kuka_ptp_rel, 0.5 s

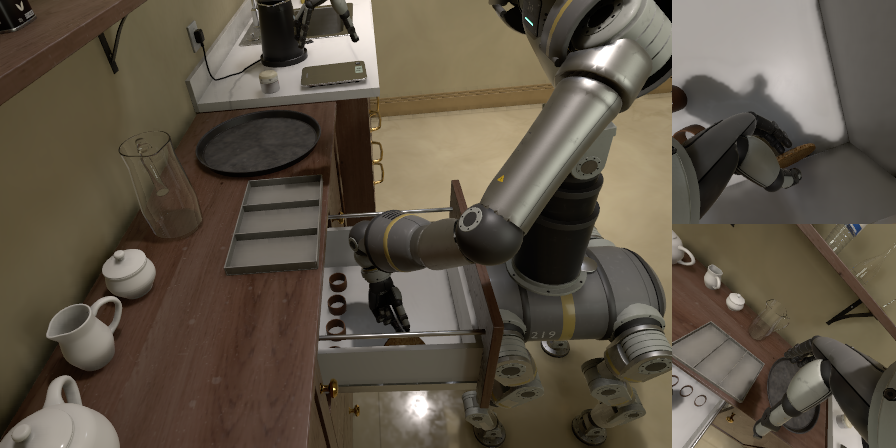R joints 106 20 -68 108 65 -107 79, 532 18 597, 0 0 -100, 100 0 0, 81, tips 13 -10 103, 18 89 104, 3 90 105, -11 90 102, -24 88 86. L joints 52 35 -84 78 -131 91 164, 420 277 84, -38 83 -40, -13 39 91, 28, tips 13 -19 104, 20 -59 105, 5 -60 105, -8 -34 56, -18 -33 50. Torso joints 261. Camera 457 884 860, 10 -77 -63, -99 -4 -11

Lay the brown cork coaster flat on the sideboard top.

L: PTP_REL {A1 -0.04, A2 0.58, A3 -1.92, A4 2.20, A5 -2.75, A6 -1.29, A7 -2.34}
L: GRIP(28.3)
